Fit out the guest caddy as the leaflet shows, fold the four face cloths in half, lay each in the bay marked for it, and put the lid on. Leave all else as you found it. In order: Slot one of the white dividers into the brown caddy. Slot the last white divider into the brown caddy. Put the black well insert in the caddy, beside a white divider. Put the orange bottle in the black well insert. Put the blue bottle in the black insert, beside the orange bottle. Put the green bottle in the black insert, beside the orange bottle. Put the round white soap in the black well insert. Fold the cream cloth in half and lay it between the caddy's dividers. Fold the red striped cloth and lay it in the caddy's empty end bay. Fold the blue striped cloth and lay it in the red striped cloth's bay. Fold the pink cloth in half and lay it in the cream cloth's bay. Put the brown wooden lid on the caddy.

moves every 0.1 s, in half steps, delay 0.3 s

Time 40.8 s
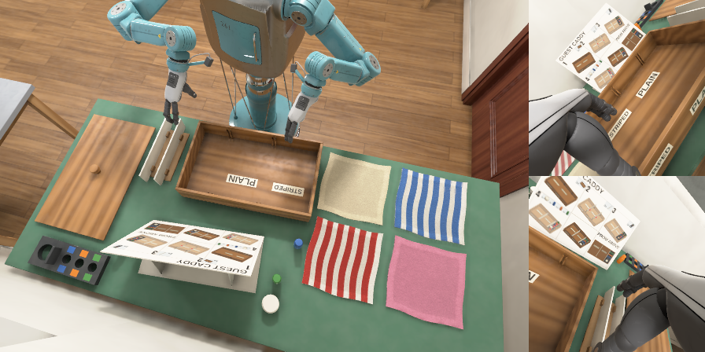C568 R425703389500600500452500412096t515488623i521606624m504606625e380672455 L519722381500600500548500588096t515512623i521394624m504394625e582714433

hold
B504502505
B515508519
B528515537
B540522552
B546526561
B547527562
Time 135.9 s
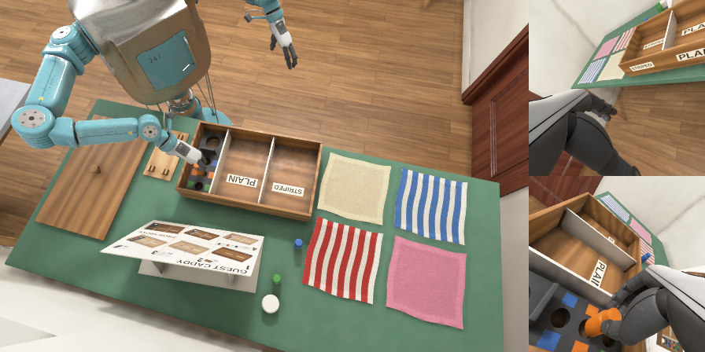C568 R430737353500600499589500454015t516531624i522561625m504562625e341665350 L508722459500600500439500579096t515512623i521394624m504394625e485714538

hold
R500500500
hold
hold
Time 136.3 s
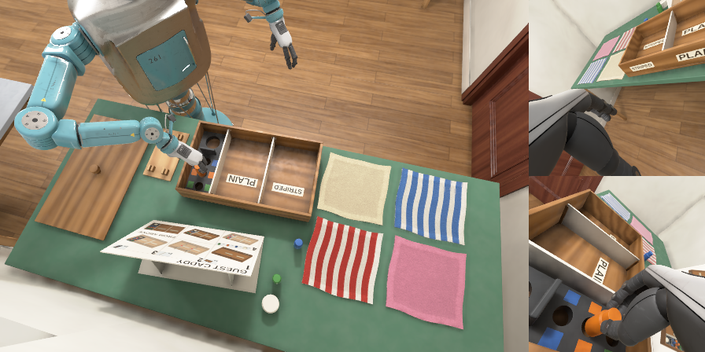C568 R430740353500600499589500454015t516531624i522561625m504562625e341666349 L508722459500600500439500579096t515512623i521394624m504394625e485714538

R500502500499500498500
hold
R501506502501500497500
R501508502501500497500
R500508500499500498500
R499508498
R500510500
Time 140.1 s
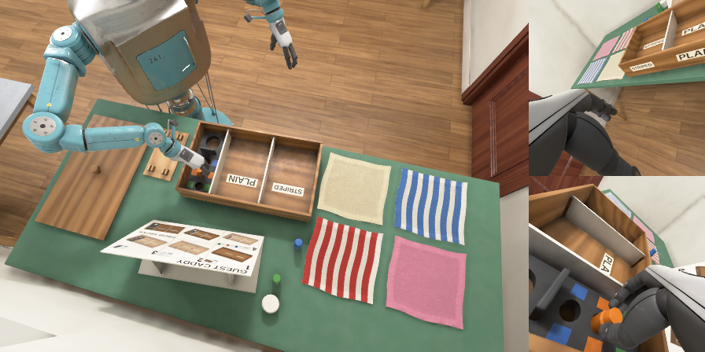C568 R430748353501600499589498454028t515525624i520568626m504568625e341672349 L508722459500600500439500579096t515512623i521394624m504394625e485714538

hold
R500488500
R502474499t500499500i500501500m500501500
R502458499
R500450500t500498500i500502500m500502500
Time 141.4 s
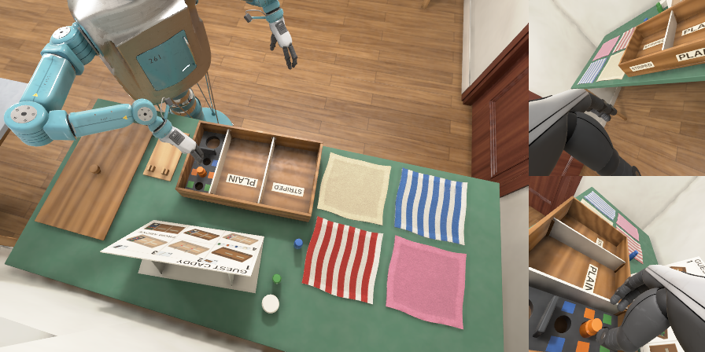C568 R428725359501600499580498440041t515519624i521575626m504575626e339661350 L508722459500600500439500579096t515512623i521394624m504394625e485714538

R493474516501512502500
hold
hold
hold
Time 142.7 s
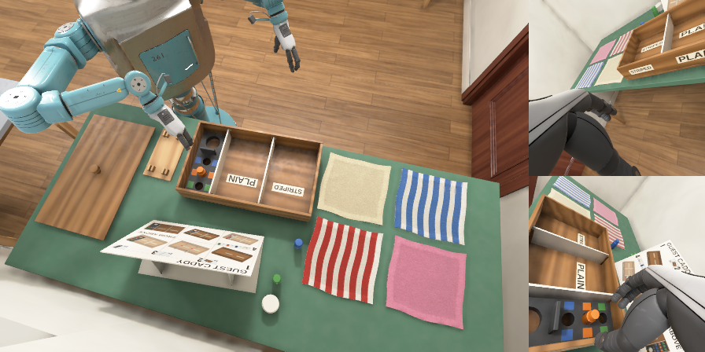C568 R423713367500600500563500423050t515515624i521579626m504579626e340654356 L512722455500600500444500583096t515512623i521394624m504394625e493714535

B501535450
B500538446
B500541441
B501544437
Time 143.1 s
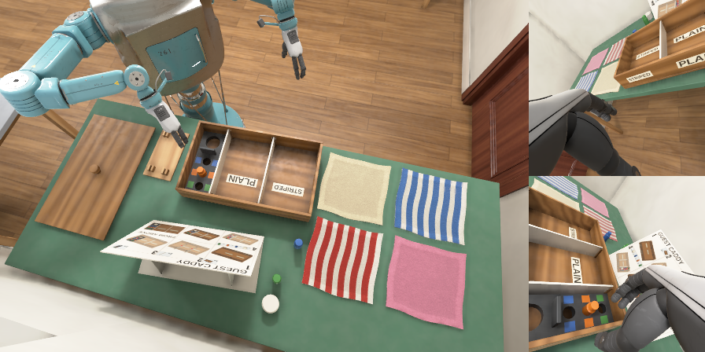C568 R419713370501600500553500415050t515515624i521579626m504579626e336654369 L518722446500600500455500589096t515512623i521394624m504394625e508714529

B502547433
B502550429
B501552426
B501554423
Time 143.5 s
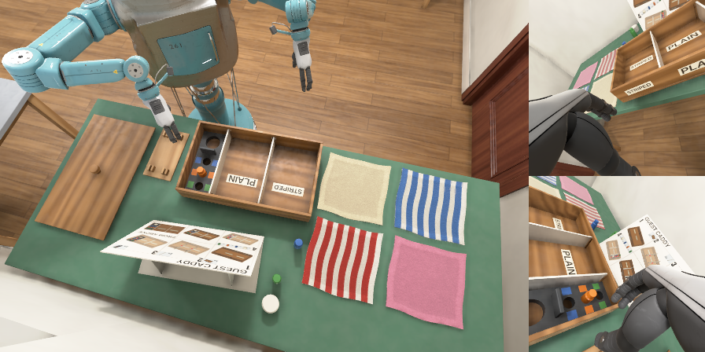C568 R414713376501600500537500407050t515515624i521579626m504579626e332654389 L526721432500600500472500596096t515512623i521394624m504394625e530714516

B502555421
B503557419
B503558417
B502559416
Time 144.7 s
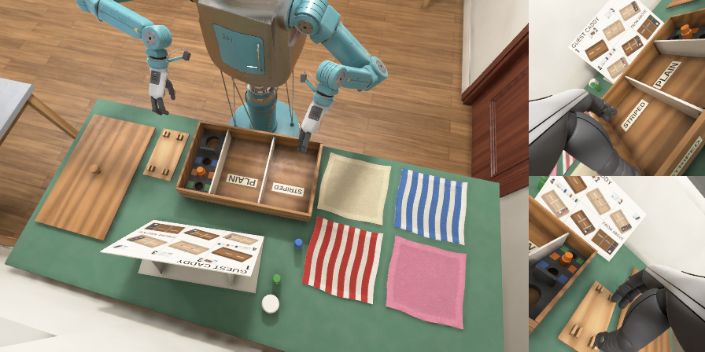C568 R407713402500600499464500407050t515515624i521579626m504579626e355654467 L527722368500600500544500590096t515512623i521394624m504394625e587714428

B502554424
B502552426
B501549429
B501547433
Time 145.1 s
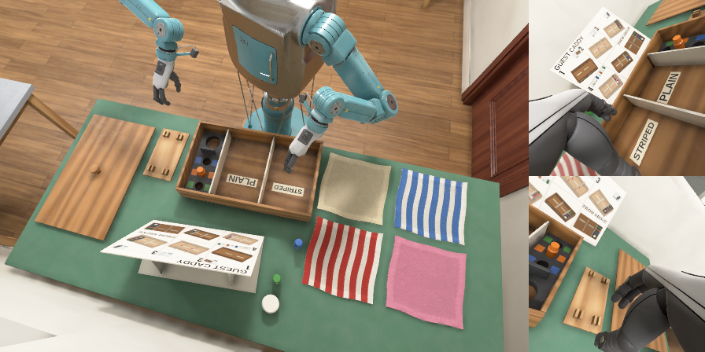C568 R409713412500600499442500418050t515515624i521579626m504579626e375654487 L518722349500600500565500576096t515512623i521394624m504394625e590714392

R498500501 B501544437
B501541441
B501538446
B500535450
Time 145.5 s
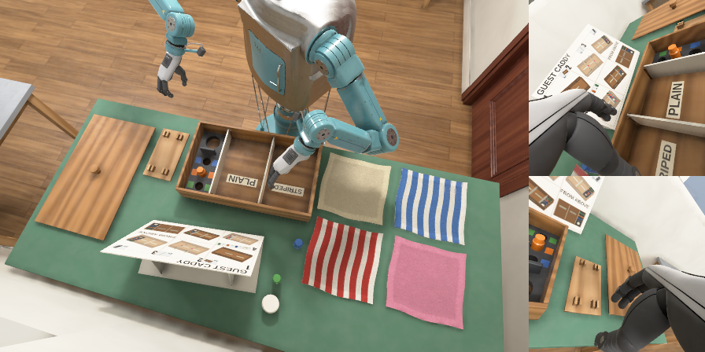C568 R413713419500600499426500432050t515515624i521579626m504579626e395654500 L506722335500600500579500561096t515512623i521394624m504394625e585714361

B500531455
B500528460
B500524466
B500520471
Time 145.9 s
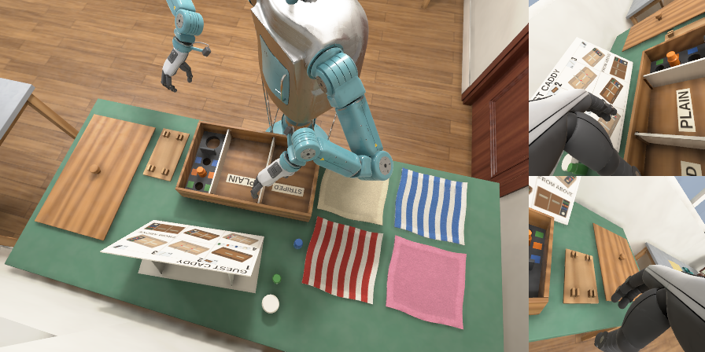C568 R416713424500600500416500445050t515515624i521579626m504579626e413654507 L495722326500600500588500547096t515512623i521394624m504394625e577714338

B499516477
B499512483
B500508489
B500504495
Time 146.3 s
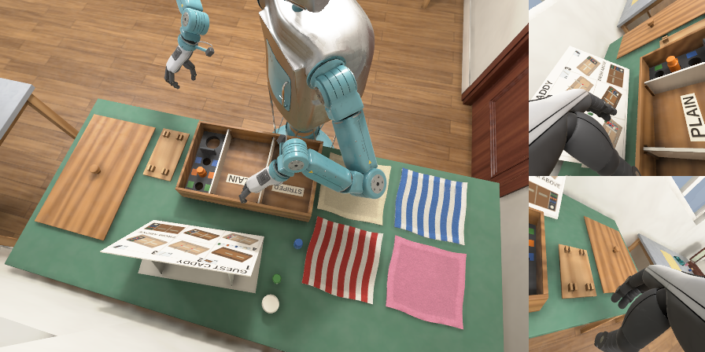C568 R419713426500600500411500454050t515515624i521579626m504579626e425654510 L487722321500600500592500538096t515512623i521394624m504394625e570714324

hold
hold
hold
hold
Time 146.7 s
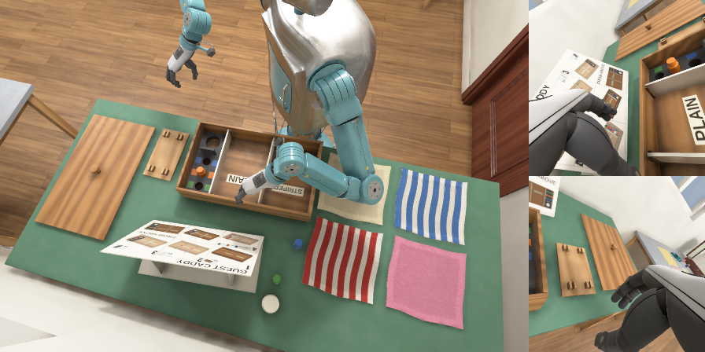C568 R420713427500600500410500456050t515515624i521579626m504579626e429654510 L485722320500600500593500536096t515512623i521394624m504394625e567714319

L506500494t500499500i500501500m500501500
L512502489t500496501i500503501m500502500
L519502480t500498501i500501501
L521502476t500492502i500506502m500502500
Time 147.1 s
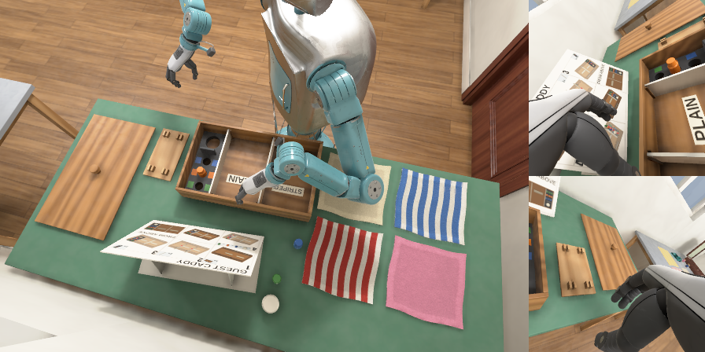C568 R420713427500600500410500456050t515515624i521579626m504579626e429654510 L485722320500600500593500536096t515512623i521394624m504394625e567714319

L527502471t500486503i500510503m500504501
L532504468t500495500i500504500m500505500
L535504464i500500499m500505500
L535504464i500499498m500504499
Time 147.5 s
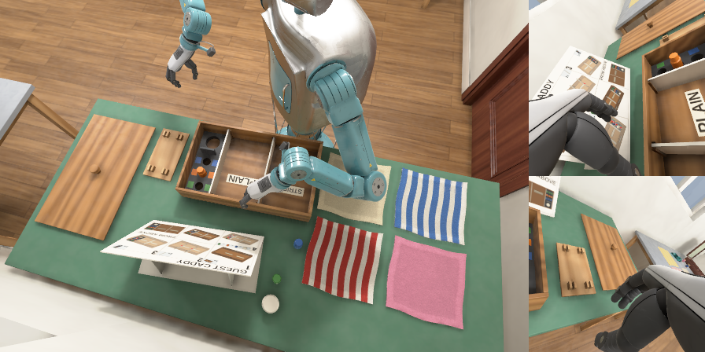C568 R420713427500600500410500456050t515515624i521579626m504579626e429654510 L489722316500600500593500536095t515507624i521399626m504396625e570716322

L535504464i500502499m500505500
L535504464500498500500t500499499i500504500m500505500
L535504464t500496500i500505500m500505500
L535504464t500495500i500505500m500505500
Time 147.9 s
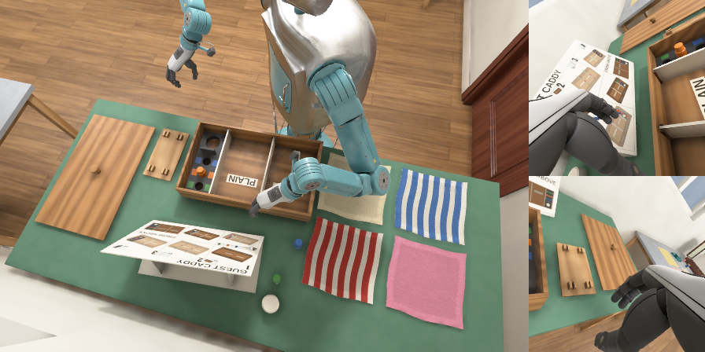C568 R420713427500600500410500456050t515515624i521579626m504579626e429654510 L496723309500600500593500536085t515503625i521403625m504402625e575718327

L535504464t500495500i500505500m500505500
L535504464t500494500i500505500m500505500
L535504464i500505500m500505500
L534504462t500493500i500505500m500505500
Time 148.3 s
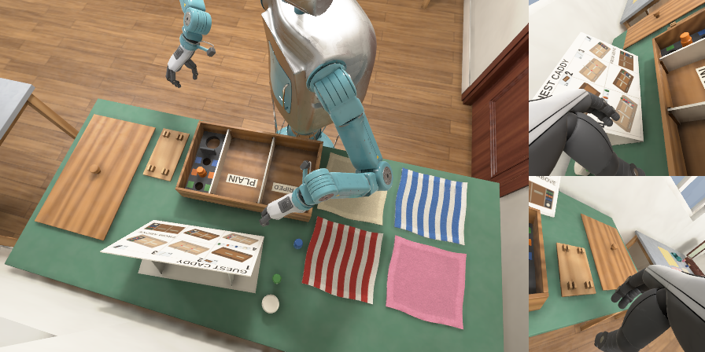C568 R420713427500600500410500456050t515515624i521579626m504579626e429654510 L503723301499600500593500536076t515499625i521409625m504408625e578719330

L531508466499498498500t500496500i500505500m500505500
L529514470t500496500i500505500m500505500
L524520474t500496500i500505500m500505500
L521524476t500496500i500505500m500505500
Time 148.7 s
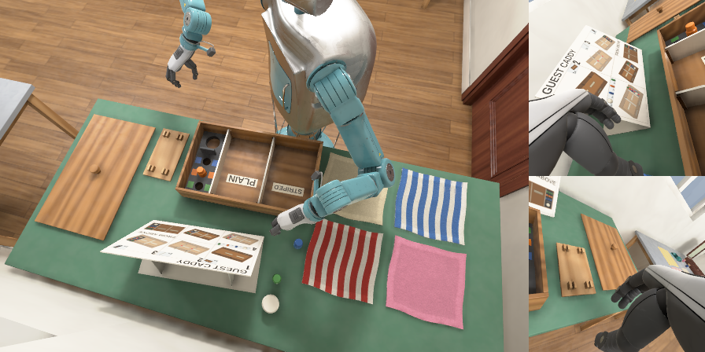C568 R420713427500600500410500456050t515515624i521579626m504579626e429654510 L511724294499600500593500536063t515493625i521415625m504414625e580719333

L517530481t500496500m500504500
L514534485t500496500i500503500m500504500
L509538488t500496500
L507540489t500496500i500504500
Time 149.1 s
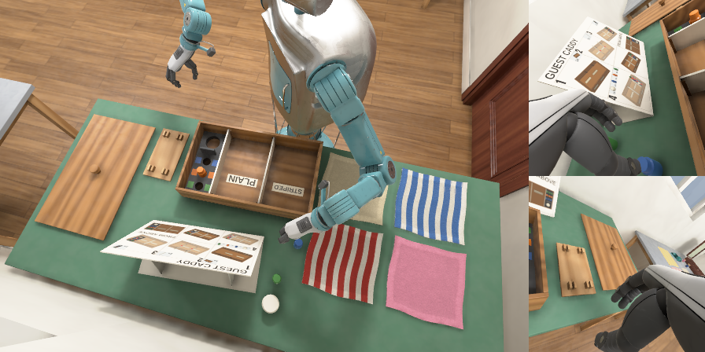C568 R420713427500600500410500456050t515515624i521579626m504579626e429654510 L516729288500600500593500537053t515488624i521421625m504420625e582720335

L507538492t500487498i500509499m500504499
L506532494t500499500i500501500m500501500
L504524495t500501500
L502520496
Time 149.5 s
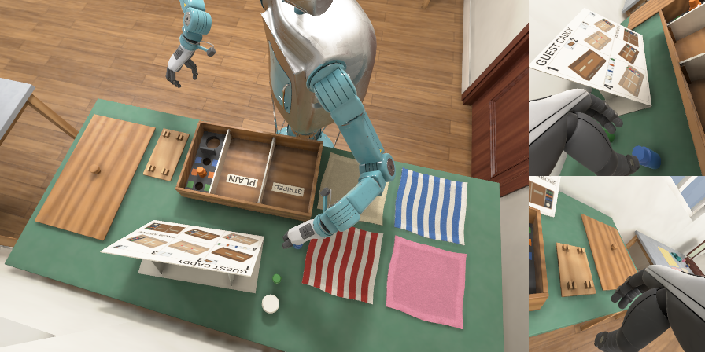C568 R420713427500600500410500456050t515515624i521579626m504579626e429654510 L518737286500600500593500537045t515484624i521424625m504423625e583722338

Lt500502500
hold
L500500500
hold
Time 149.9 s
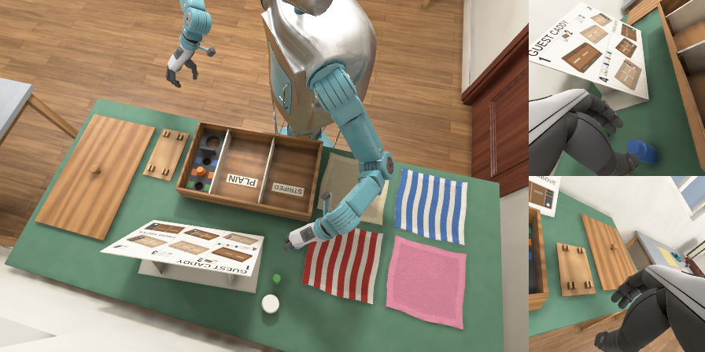C568 R420713427500600500410500456050t515515624i521579626m504579626e429654510 L518742285500600500593500537043t515483624i521424625m504424625e583723341

hold
Le511490498
Le532470491
Le548450486
L500500500e550440483
Le546436483
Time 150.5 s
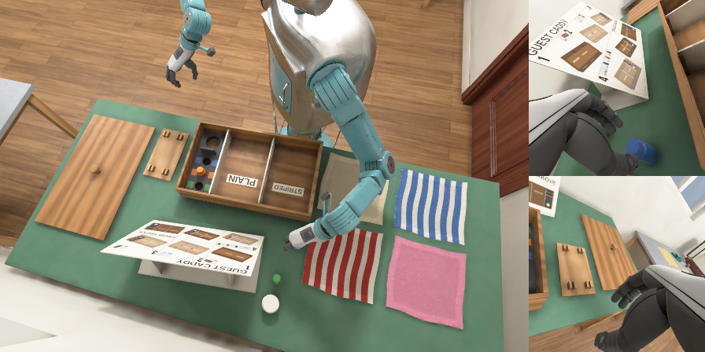C568 R420713427500600500410500456050t515515624i521579626m504579626e429654510 L518742285500600500593500537043t515483624i521424625m504424625e584723341

Le541434483
Le537432483
Le529434483
Le524432482
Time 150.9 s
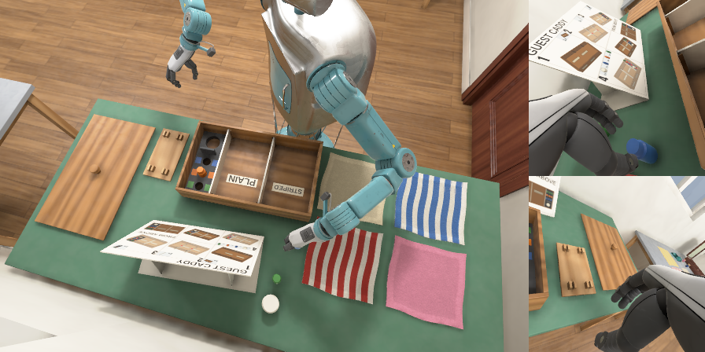C568 R420713427500600500410500456050t515515624i521579626m504579626e429654510 L518742285500600500593500537043t515483624i521424625m504424625e593711337

Le520432482
Le513446486
hold
hold
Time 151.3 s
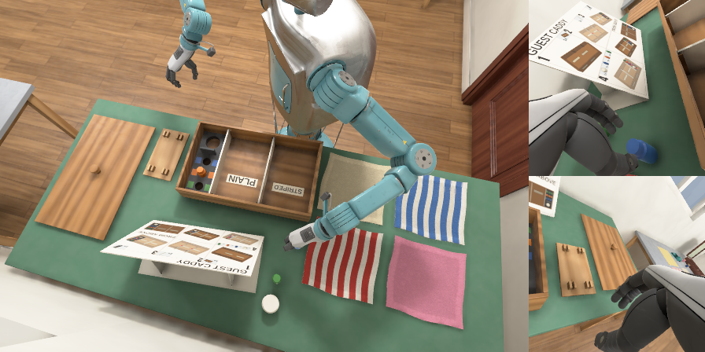C568 R420713427500600500410500456050t515515624i521579626m504579626e429654510 L518742285500600500593500537043t515483624i521424625m504424625e599697333

Lt500499500
L500508500
L500514500e499516505
L500520500t500496500i500503500m500501500e498524508
L501524502t500498500i500502500m500502500e496526509
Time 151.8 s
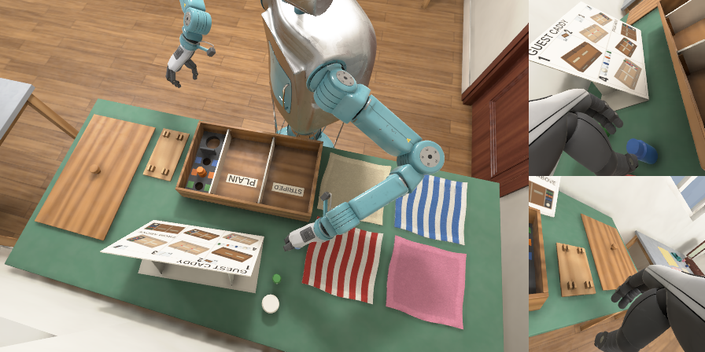C568 R420713427500600500410500456050t515515624i521579626m504579626e429654510 L518742285500600500593500537043t515483624i521424625m504424625e601690332

L503526501t500495500i500503500e496524509
L500524500t499500500i500501500m500502500e495522507
L500522500t500497500i500502500m500501500e495522507
L500518500t500501500i500499500e495522507
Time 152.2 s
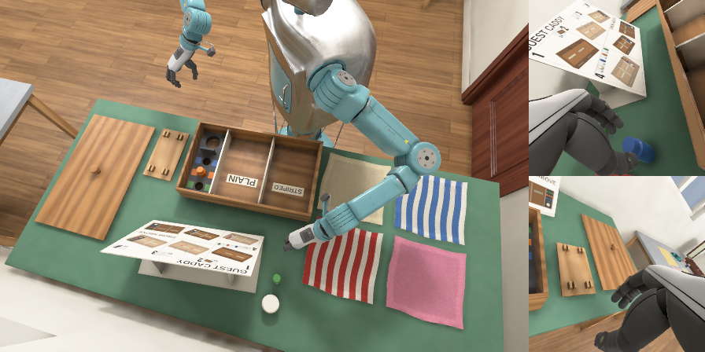C568 R420713427500600500410500456050t515515624i521579626m504579626e429654510 L518746285500600500593500537039t515480624i521426625m504425625e600694333

L500512500i500499500
Li500499500
hold
hold
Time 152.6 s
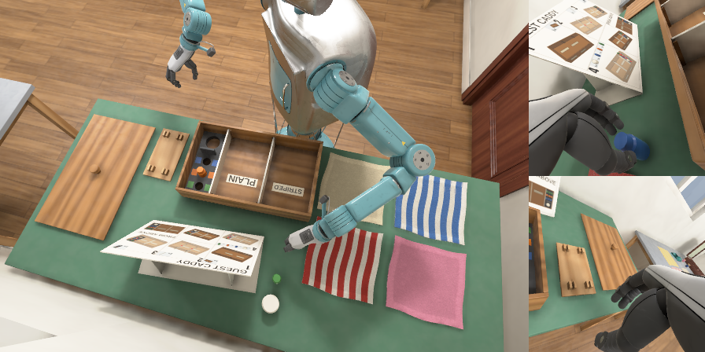C568 R420713427500600500410500456050t515515624i521579626m504579626e429654510 L519750285500600500593500537036t515478624i521428625m504426625e599699334

Lt500496500i500505500m500505500
hold
Lt500496500i500505500m500505500
Lt500496500i500505500m500505500
Li500505500m500505500
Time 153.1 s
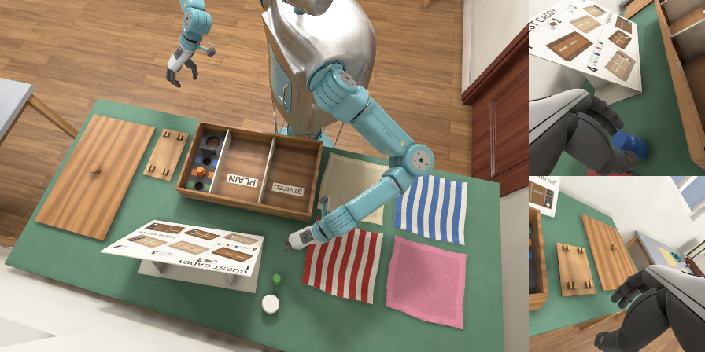C568 R420713427500600500410500456050t515515624i521579626m504579626e429654510 L519751285500600500593500537036t515479624i521427625m504427625e599699334

Lt500497500i500505500m500505500
Lt500496500i500505500m500505500
Li500505500m500505500
Lt500499500i500503500m500505500
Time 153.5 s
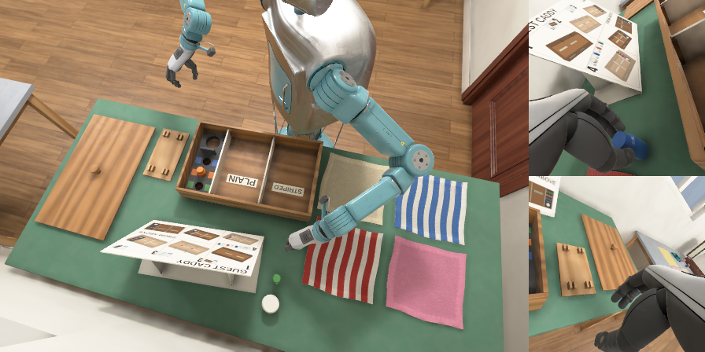C568 R420713427500600500410500456050t515515624i521579626m504579626e429654510 L519751285500600500593500537025t515474624i521434625m504434625e599699334

Lt500496499i500504499m500501499
Lt501484495i500510496m500504498
Lt502473490i499516493m500507496
Lt503470488i499518492m500509496
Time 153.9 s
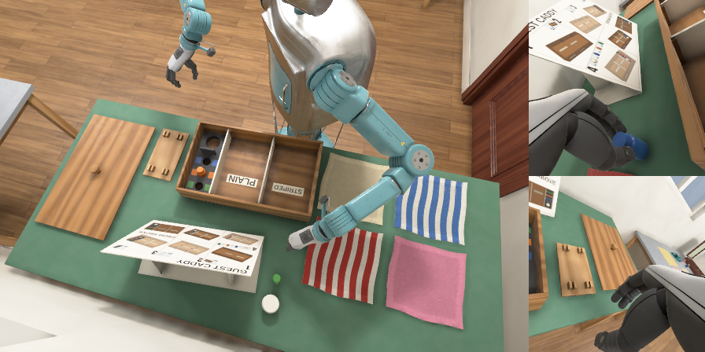C568 R420713427500600500410500456050t515515624i521579626m504579626e429654510 L519751285500600500593500537019t515472625i521438626m504439626e599699334

Lt503474491i499516494
Lt502481494i499513496m500507498
hold
Lm501507497
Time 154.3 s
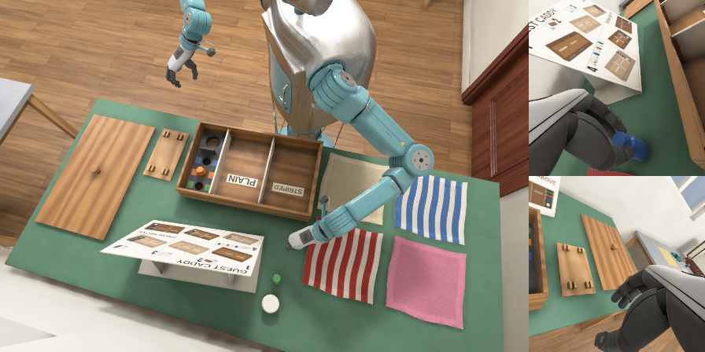C568 R420713427500600500410500456050t515515624i521579626m504579626e429654510 L519751285500600500593500537015t515470624i521439625m504439625e599699334

Li499514495
hold
L500498500
L500492500
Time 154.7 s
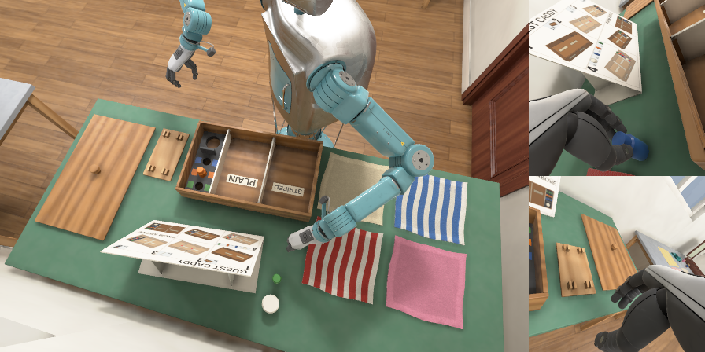C568 R420713427500600500410500456050t515515624i521579626m504579626e429654510 L519751285500600500593500537015t515470624i521439625m504439625e599699334

L500486500
L500480500
L500476500t502479493e498510504
L498470501e494518506
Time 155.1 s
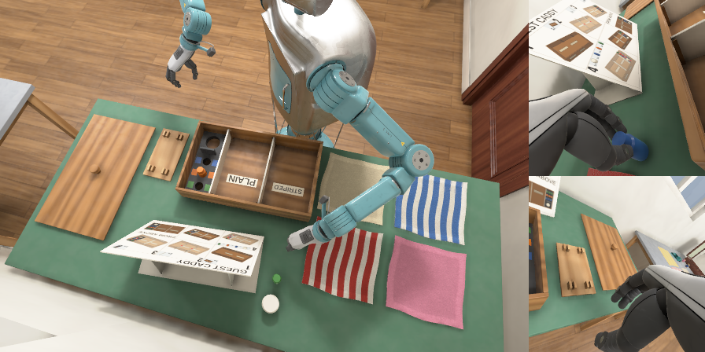C568 R420713427500600500410500456050t515515624i521579626m504579626e429654510 L519750285500600500593500537016t515470624i521439625m504439625e599699334

L500466500t502478493i499515494e495512503
L500462500m500508497e502498499
L499458503
L493452508
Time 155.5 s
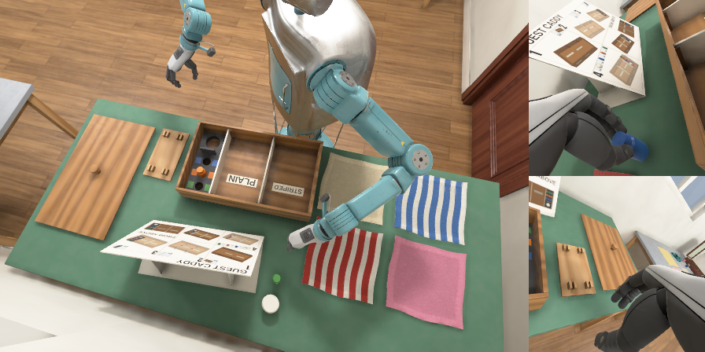C568 R420713427500600500410500456050t515515624i521579626m504579626e429654510 L518745285500600500593500537016t515470624i521439625m504439625e599701335

L487448514
L476450526500504500500
L464454534500506500500
L458458543500506500500
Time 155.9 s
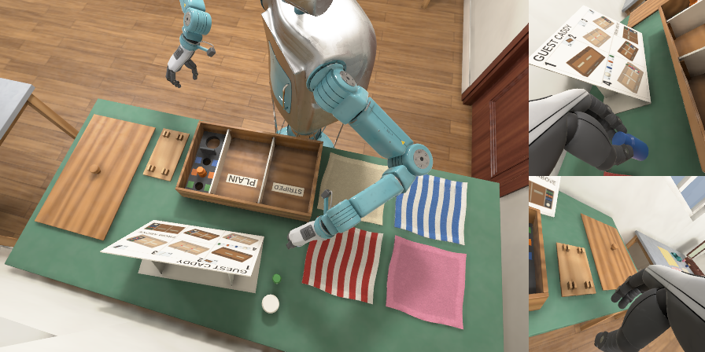C568 R420713427500600500410500456050t515515624i521579626m504579626e429654510 L518737286500600500593500537015t515470624i521439625m504439625e599699334

L454462548500508500500
L451466551501508502500t503477491i499516494m501508496
L446472554501508502500t503474490i499517493m501509496
L441478557500508500500t503472489i499518493e472474459
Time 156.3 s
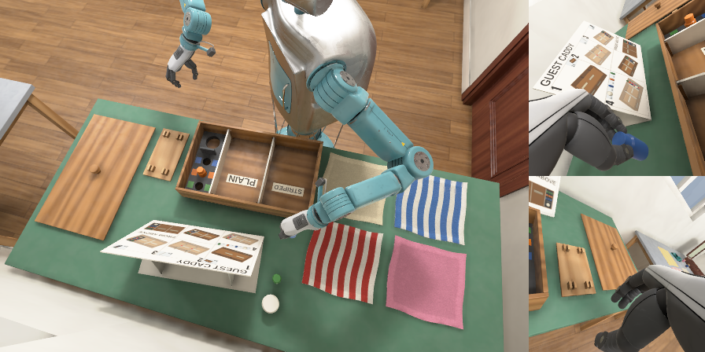C568 R420713427500600500410500456050t515515624i521579626m504579626e429654510 L512727292500600500594500534015t515470624i521439625m504439625e597697330

L437484559500510500500i498519492e464466454
L435492563501510502500
L433496564501510502500
L432498562500508500500
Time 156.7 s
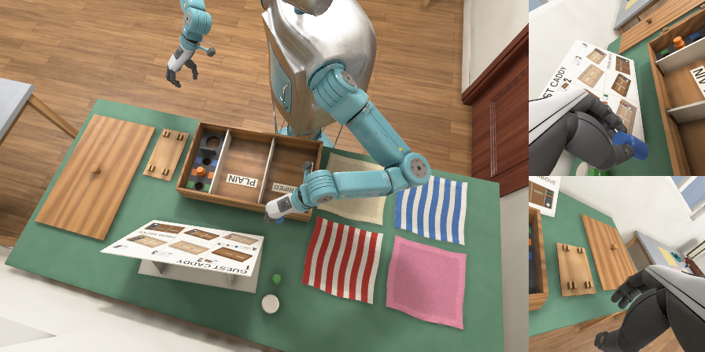C568 R420713427500600500410500456050t515515624i521579626m504579626e429654510 L500721303500600499596500529015t516470624i522440625m504439625e591693323

L434498561500508500500
L434498561501510502500
L436498560501510502500
L436500558501510502500
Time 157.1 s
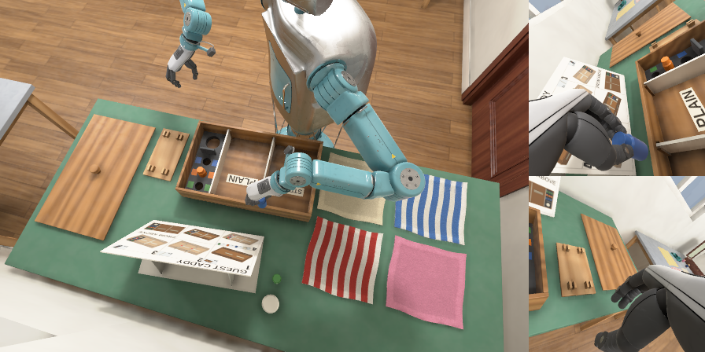C568 R420713427500600500410500456050t515515624i521579626m504579626e429654510 L487720316500600499597500522015t516470624i520439625m504440625e581685312

L435500559500510500500
L436500560500508500500e395424482
L436498560501508502500e393440495
L436500560501510502500e396446504
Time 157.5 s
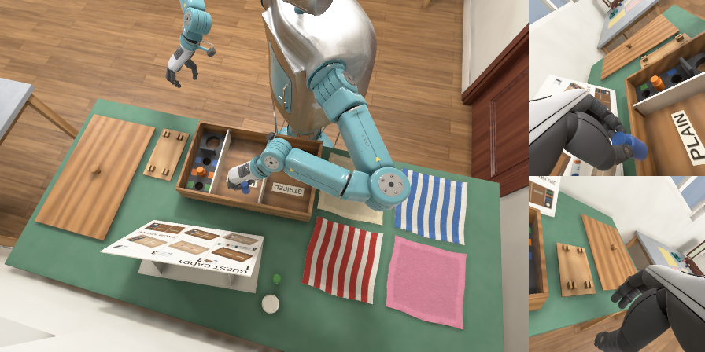C568 R420713427500600500410500456050t515515624i521579626m504579626e429654510 L473719329500600500599500516015t516470624i520439625m504440625e564670303

L436498560501510502500e395450514
L436500560500510500500e397454522
L436498560501510502500e402454531
L437500559501510502500
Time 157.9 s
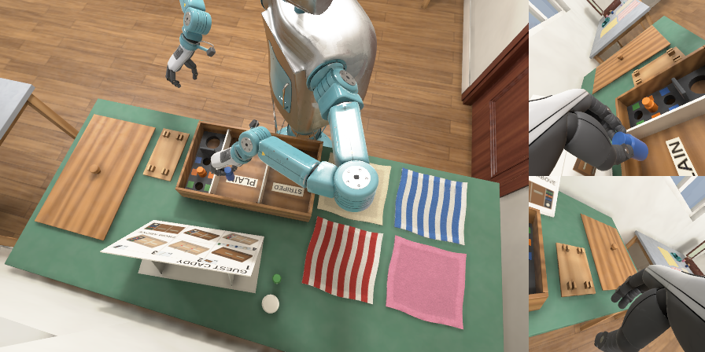C568 R420713427500600500410500456050t515515624i521579626m504579626e429653510 L459719341500600500600500509015t516470624i520439625m504440625e542655301

L437500559501508502500
L442502556500508500500
L449504548500510500500
L463514535
